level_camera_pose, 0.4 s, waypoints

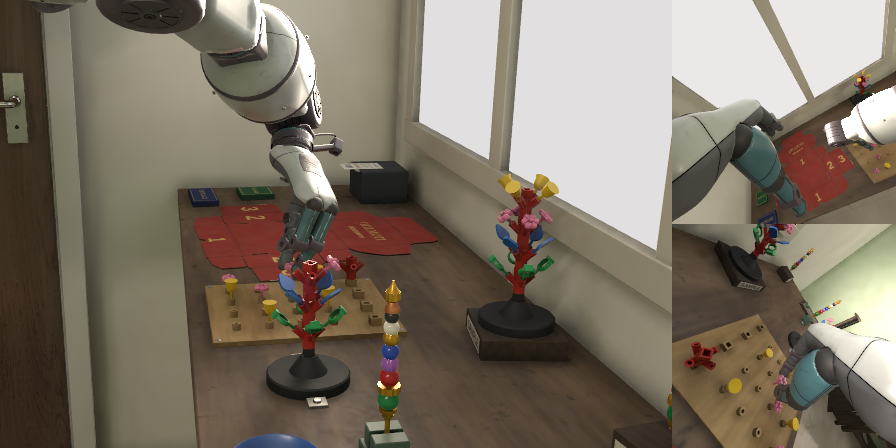R -56 396 1185, -28 94 -19, 47 -4 -88, 5, tips 22 39 153, 24 75 155, 9 54 82. L -212 -74 1424, 0 100 0, -97 0 -24, 119, tips 22 14 152, 30 -130 154, 6 -130 154. Camera 463, 1 27 96, 100 -2 0
R486599546472594481547496412005t500500500i500500500m500500500 L447482606500600500403500476119t500500500i500500500m500500500

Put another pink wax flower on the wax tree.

R486593537465594500519507402000t501511497i501490497m500501497
